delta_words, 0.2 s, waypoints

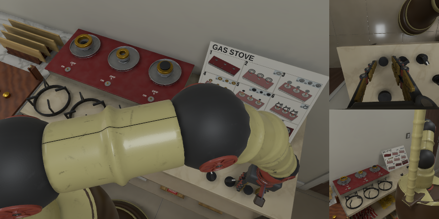R 289 894 194, 0 100 0, -92 0 39, 50. Base. Camera 1790, -1 87 50, 100 1 0

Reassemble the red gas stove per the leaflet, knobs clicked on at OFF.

R down 7 tipaway 0 close 28 B500500500
